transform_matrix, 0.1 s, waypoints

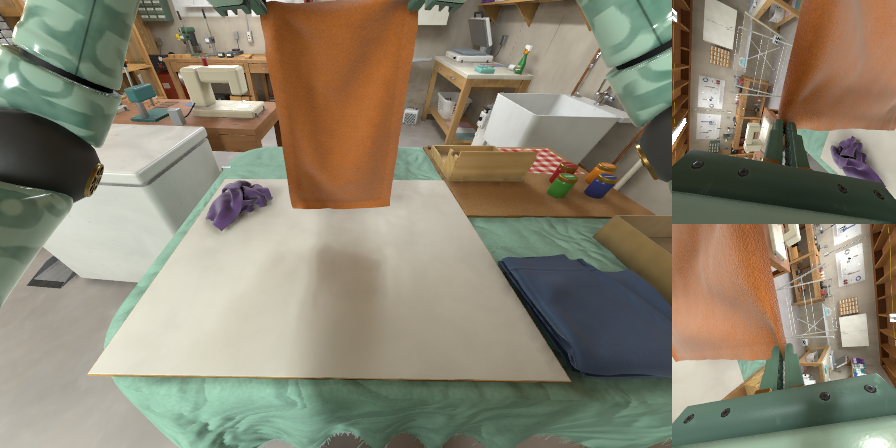R 714 -133 1324, 89 17 -43, 43 1 90, 5. L 715 129 1319, 89 -15 -44, -44 0 -90, 5. Base. Head 0 42. Camera 184 0 1300, 74 0 -67, 0 -100 0
right matrix: -0.153 0.431 0.889 0.714 0.986 0.006 0.166 -0.133 0.066 0.902 -0.426 1.324; gripper: 0.005
left matrix: -0.140 -0.441 0.887 0.715 -0.988 0.002 -0.155 0.129 0.066 -0.898 -0.436 1.319; gripper: 0.005
base: 0.000 0.000 0.000
head: -0.001 0.732

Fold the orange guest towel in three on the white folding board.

right matrix: -0.144 0.391 0.909 0.762 0.988 0.008 0.153 -0.132 0.052 0.921 -0.387 1.311; gripper: 0.000
left matrix: -0.131 -0.405 0.905 0.764 -0.990 -0.002 -0.144 0.129 0.060 -0.914 -0.400 1.307; gripper: 0.007
base: 0.000 -0.001 0.000
head: -0.007 0.732
